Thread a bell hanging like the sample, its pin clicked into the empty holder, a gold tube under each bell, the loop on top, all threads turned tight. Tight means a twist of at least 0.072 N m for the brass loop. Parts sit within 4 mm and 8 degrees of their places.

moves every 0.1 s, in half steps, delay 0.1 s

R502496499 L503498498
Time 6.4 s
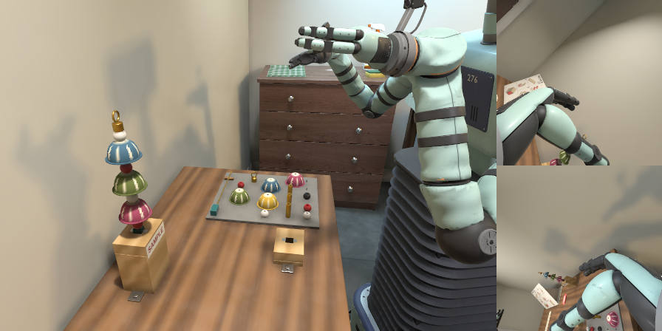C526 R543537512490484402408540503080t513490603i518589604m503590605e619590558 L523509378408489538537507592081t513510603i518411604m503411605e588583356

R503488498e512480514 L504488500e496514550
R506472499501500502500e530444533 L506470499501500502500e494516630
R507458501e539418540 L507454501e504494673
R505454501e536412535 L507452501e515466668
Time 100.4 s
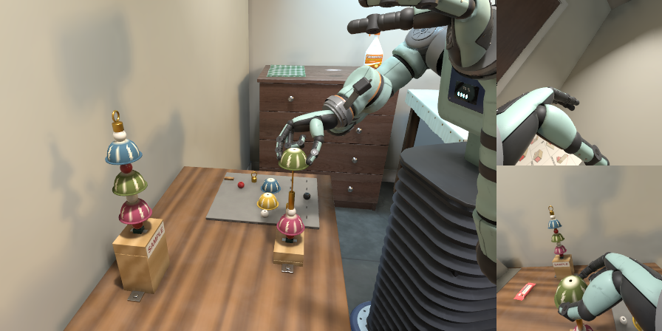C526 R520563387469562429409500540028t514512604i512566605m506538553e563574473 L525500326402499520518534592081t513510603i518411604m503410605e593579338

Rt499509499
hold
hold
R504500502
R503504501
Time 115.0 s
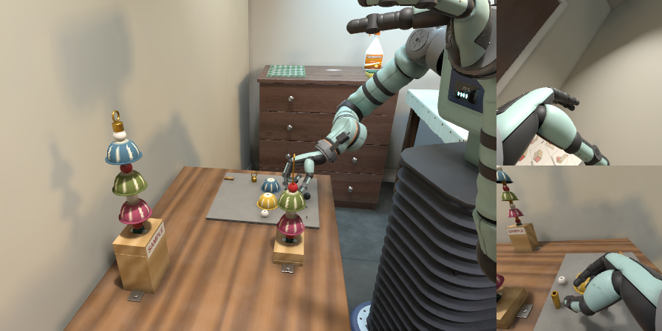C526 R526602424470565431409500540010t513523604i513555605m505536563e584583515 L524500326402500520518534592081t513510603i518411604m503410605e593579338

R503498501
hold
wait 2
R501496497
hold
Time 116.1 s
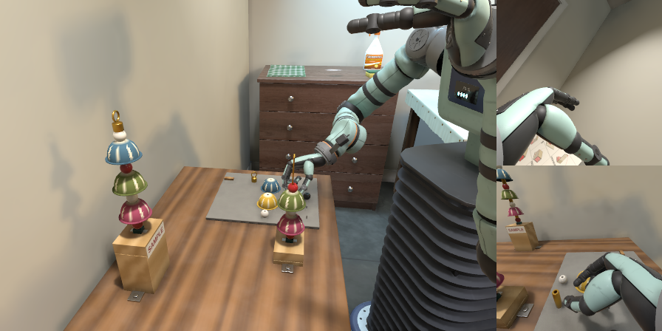C526 R525604422470565431409500540010t513523604i513555605m505536563e584584512 L525500326402499520518534592081t513510603i518411604m503410605e593579338

R488532470t500503500i500498500
R489526476t500505500i500496500
R494518485e489500485
R499508494499500503500t500504500i500496500
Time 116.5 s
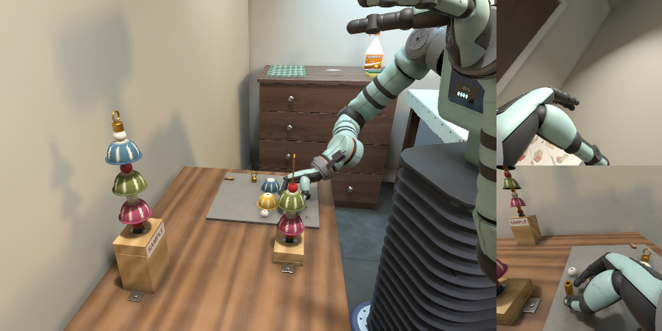C526 R523611417470565431408500540006t513526604i513553605m505536563e583586507 L524500326402500520518534592081t513510603i518411604m503410605e593579338

Rt500504500i500496500
Rt500504500i501496500
Rt500501500i500499500
Rt500504498i500496498m500500499
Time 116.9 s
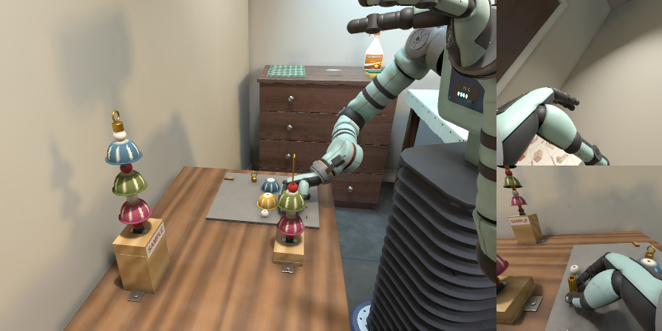C526 R522612416469565430408500540002t513529605i513550606m505536563e582586507 L525500326402499520518534592081t513510603i518411604m503410605e593579338

Rt501506498i501494498m500500497
R502494499i501494498
R502480499t501507498i501494498m500500497
R502462499m500500497
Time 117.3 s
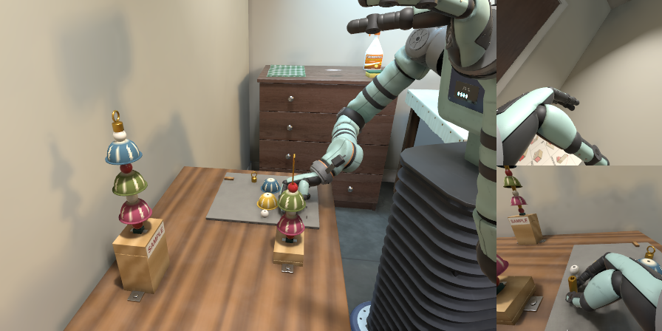C526 R522611416469565431409499540001t513529604i513549605m505537560e582586507 L524500326402500520518534592081t513510603i518411604m503410605e593579338

R499436494e481490495
R499412487m500500497e471486485
R500402479e467488470
R498398471e465490455
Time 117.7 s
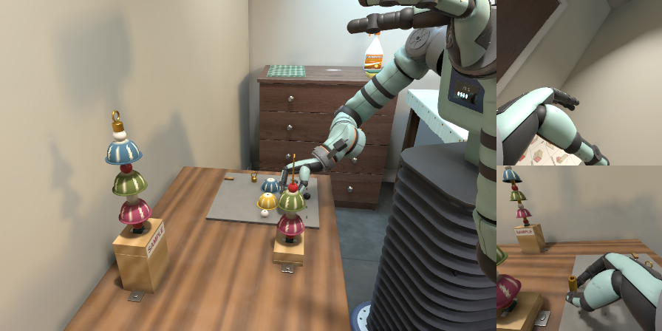C526 R522596414469565431409500540001t513530604i513549605m505537557e577584504 L524500326402499520518534592081t513510603i518411604m503410605e593579338

R498398469m500500498e463488447
R498398469500500500500e462486441
R499398470e462482434
R498398469e464478428
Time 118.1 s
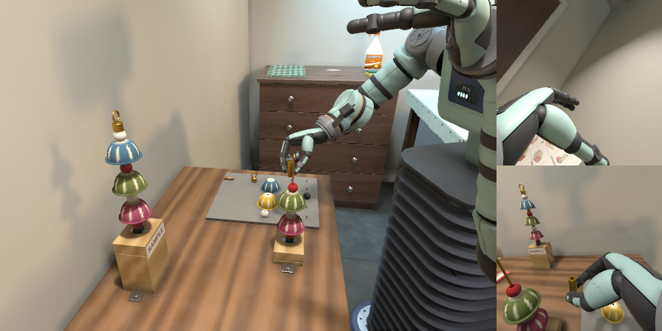C526 R521575407469565431408500540001t513530604i513549605m506537555e570581491 L524500326402499520518534592081t513510603i518411604m503410605e593579338

R497404463500500500500e465472423
R498416455e468468419
R496444445500500500500e475468427
R496472436e482472439
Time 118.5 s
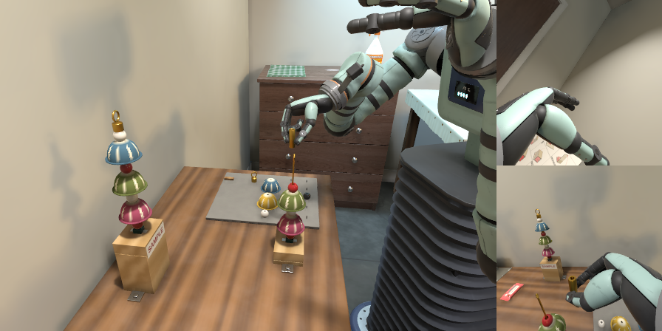C526 R521556398470565431408500540001t513530604i513549605m506537555e564575473 L525500326402499520518534592081t513510603i518411604m503410605e593579338

R496490445e488478459
R498500460e492484474
R500502479
hold
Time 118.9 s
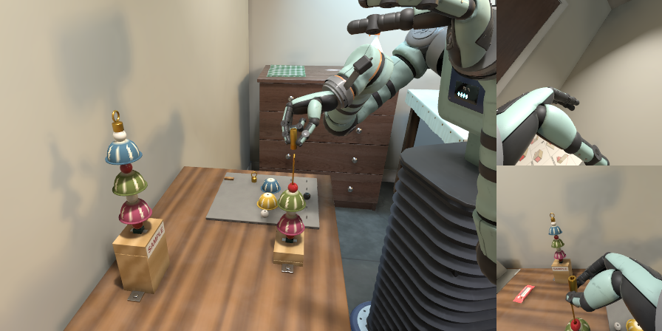C526 R520555387470566431408500540001t513530604i513549605m506537555e562571466 L524500326402499520518534592081t513510603i518411604m503410605e593579338

hold
hold
hold
hold
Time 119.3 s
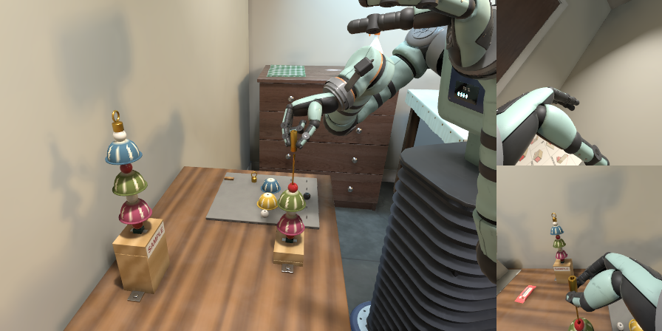C526 R520555386470565431408500540001t513530604i513549605m506537555e562571466 L525500326402499520518534592081t513510603i518411604m503410605e593579338

hold
R503496505
hold
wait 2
R503500501501500502500
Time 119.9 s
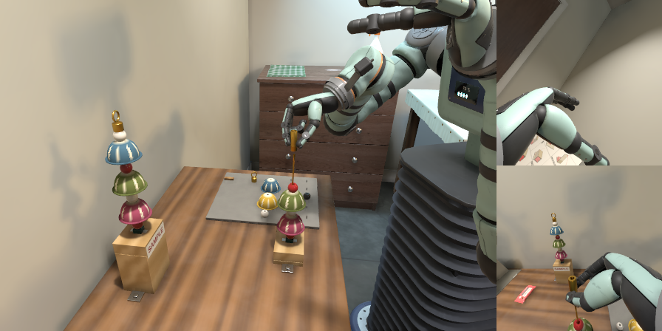C526 R520555387470565431408500540001t513530604i513549605m506537555e562571467 L525500326402499520518534592081t513510603i518411604m503410605e593579338

R505502501501500506500
R505504501502500508500
R504506502
R503508501
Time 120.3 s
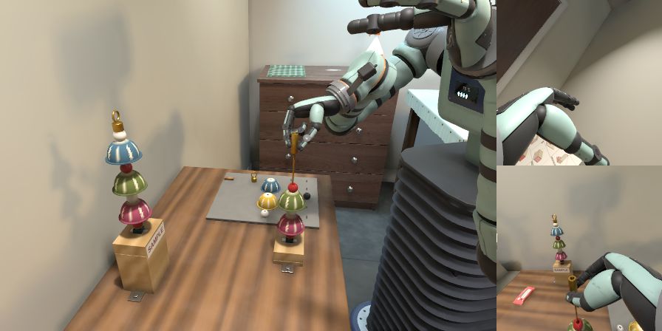C526 R520556387467565432409496540001t513530604i513549605m506537555e562572468 L525500326402499520518534592081t513510603i518411604m503410605e593579338

R503508501
R502508503
R502504503
hold
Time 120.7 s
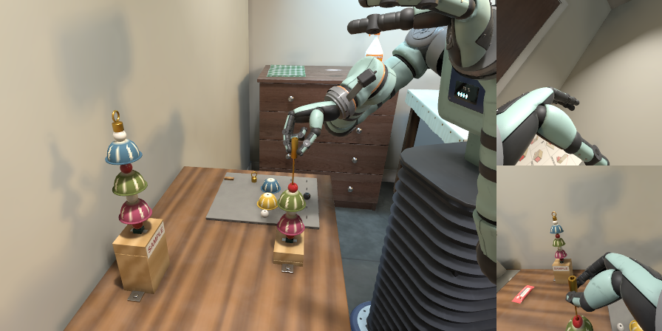C526 R520558387467565432408496540001t513530604i513549605m506537555e563573469 L525500326402499520518534592081t513510603i518411604m503410605e593579338

hold
R501516502
R501534502
R501546502e502508524
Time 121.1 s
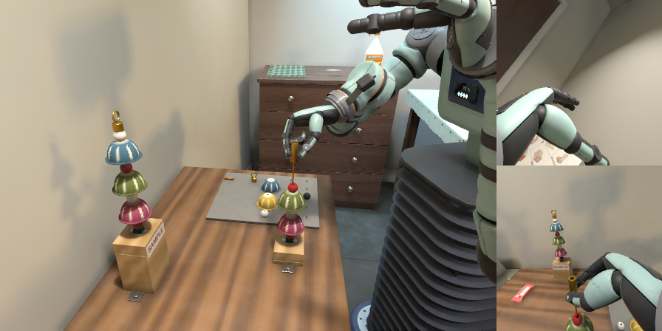C526 R520563387467565432408496540001t513530604i513549605m506537555e564574471 L525500326402499520518534592081t513510603i518411604m503410605e593579338

R501548502e502506524
R501538502e504508519
R502524503t501505499i500495499e504506511
R504510502t500502500i500498500e501502506
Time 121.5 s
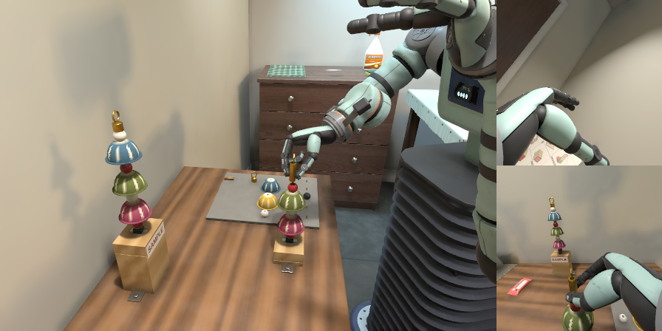C526 R520572387467565432409496540001t513530604i513549605m506537555e565576474 L524500326402500520518534592081t513510603i518411604m503410605e593579338

Rt500499500i500501500
R502496503t500499500
R502494503t500498499i500502499
R502494503t500498500i500503500
